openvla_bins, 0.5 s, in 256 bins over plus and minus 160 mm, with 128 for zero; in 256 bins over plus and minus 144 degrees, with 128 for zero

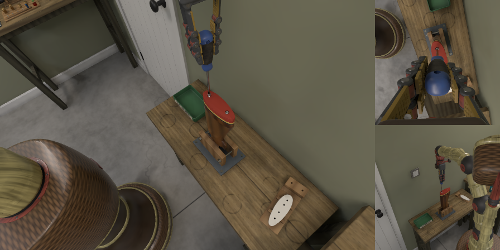R 41 -171 460, 14 49 86, 92 -40 8, 30. Base. Camera 813, -13 -50 -86

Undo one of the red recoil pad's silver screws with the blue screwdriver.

127 127 128 120 101 81 0 128 128 128
